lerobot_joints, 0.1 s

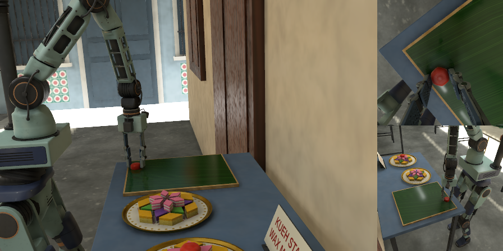R joints -4 33 27 133 -43 22 -5, 329 164 40, 0 0 -100, 96 -29 0, 41. Torso joints 428. Base. Camera 489 -1303 524, 3 97 -24, 100 -5 -5
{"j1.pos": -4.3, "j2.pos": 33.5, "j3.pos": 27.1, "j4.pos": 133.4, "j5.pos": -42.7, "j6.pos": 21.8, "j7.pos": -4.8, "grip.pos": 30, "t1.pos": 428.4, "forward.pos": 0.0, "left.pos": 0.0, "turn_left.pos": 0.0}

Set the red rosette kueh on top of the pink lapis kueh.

{"j1.pos": -4.3, "j2.pos": 33.5, "j3.pos": 27.1, "j4.pos": 133.4, "j5.pos": -42.7, "j6.pos": 21.8, "j7.pos": -4.8, "grip.pos": 28, "t1.pos": 428.4, "forward.pos": 0.0, "left.pos": -0.1, "turn_left.pos": 0.0}
